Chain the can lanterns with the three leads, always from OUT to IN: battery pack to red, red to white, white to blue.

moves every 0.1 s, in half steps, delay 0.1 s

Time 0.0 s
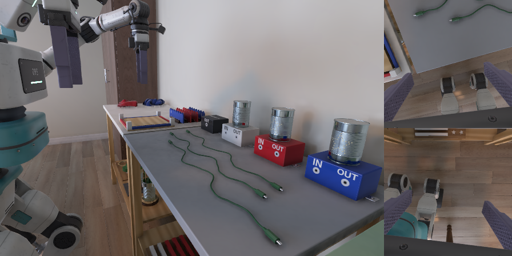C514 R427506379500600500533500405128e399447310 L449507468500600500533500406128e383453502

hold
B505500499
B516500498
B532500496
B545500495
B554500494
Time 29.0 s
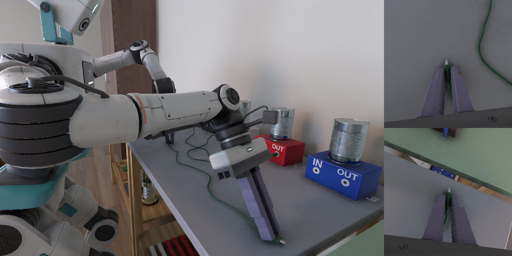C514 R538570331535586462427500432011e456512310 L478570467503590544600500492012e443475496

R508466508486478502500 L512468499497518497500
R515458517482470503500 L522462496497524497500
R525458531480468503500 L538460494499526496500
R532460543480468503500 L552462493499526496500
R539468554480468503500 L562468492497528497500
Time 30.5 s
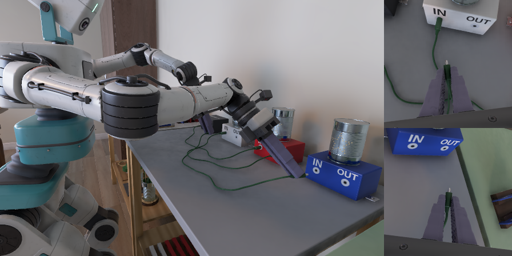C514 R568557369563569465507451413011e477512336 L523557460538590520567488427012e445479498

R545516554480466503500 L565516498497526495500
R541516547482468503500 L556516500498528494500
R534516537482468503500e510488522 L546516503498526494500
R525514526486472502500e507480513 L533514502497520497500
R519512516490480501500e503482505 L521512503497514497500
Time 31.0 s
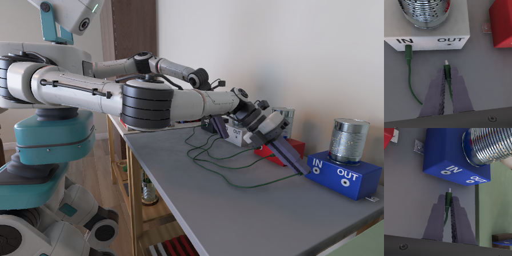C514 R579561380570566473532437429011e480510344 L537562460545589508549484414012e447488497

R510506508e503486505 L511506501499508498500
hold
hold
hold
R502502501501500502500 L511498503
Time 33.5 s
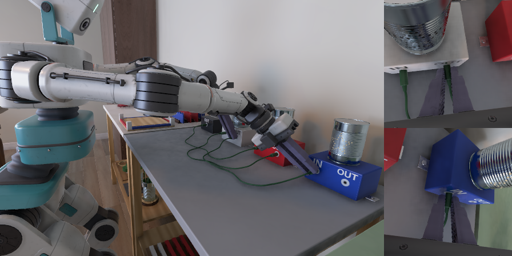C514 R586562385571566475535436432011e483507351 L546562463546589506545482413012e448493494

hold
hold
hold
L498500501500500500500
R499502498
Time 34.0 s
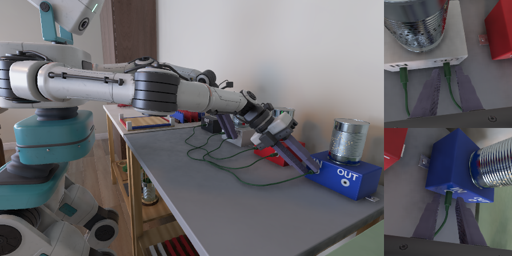C514 R585562384570566474536436432028e483506351 L545562463545589506545483412028e448492494

R498498499 L500498500
R492480500 L496480499
R484460500502500499522 L486458495500500500522
R467438492 L470436489
R451424480500500500500 L457422478
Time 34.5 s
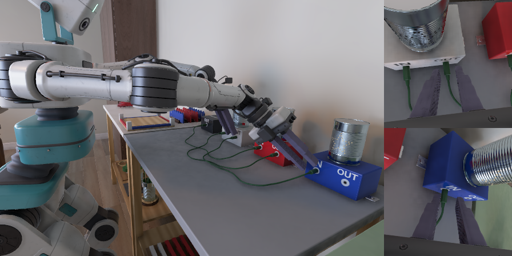C514 R581554384571566475536436432038e482503346 L541554462546589506545483412028e447487497

R442424468 L442424469
R440436460 L435436463
R449454462 L442456469
R461470471 L459472476
R479486485 L478488485
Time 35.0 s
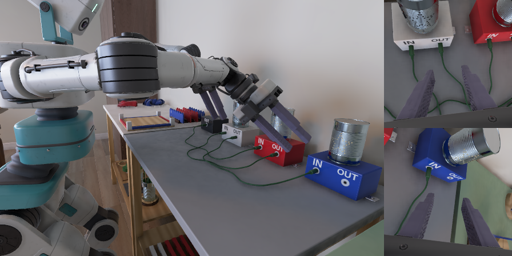C514 R567539375571566475536436432050e475496331 L527539454546589506545482412050e442473502

L493498496
hold
R500502500
hold
hold
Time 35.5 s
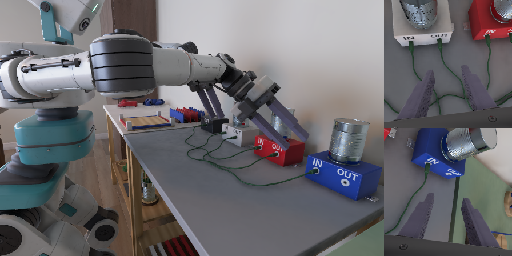C514 R566538374571566475536436432050e475496331 L526538453545589506545483412050e441473502

hold
hold
hold
hold
hold
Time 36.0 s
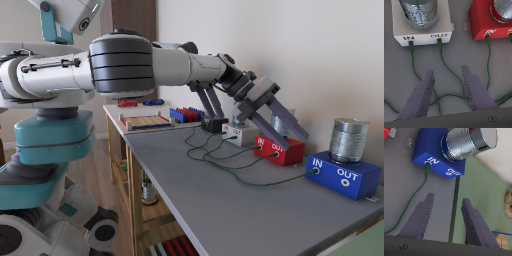C514 R566538374571566475536436432050e475496331 L526539453545589506545483412050e441473502

done
